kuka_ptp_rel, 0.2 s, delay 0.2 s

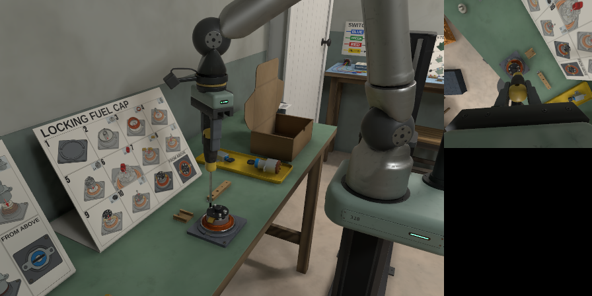R joints 48 9 -5 113 1 57 158, 300 -335 1024, 2 -1 -100, -52 -85 0, 31. Torso joints 487. Base. Camera 915 37 1327, -80 -44 -40, -49 87 1

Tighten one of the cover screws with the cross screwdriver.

PTP_REL {A1 0.95, A2 -0.03, A3 0.94, A4 -0.37, A5 0.03, A6 0.55, A7 -13.03}
GRIP(0.1)
